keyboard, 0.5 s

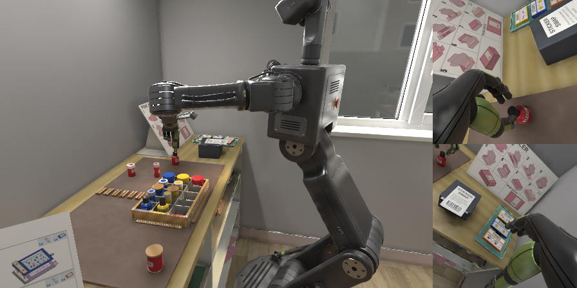R 194 251 1370, 1 100 0, -97 1 23, 96, tips 15 -12 123, 21 106 124, 4 106 125, -13 107 122, -28 104 102. L -190 406 1114, 0 100 1, 13 1 -99, 28, tips 15 -25 125, 24 -68 126, 6 -68 125, -10 -40 66, -21 -39 59. Base. Camera 1301, 0 33 94, 100 0 0

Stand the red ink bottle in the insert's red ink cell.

L> a2 f13 s2 e1 l1
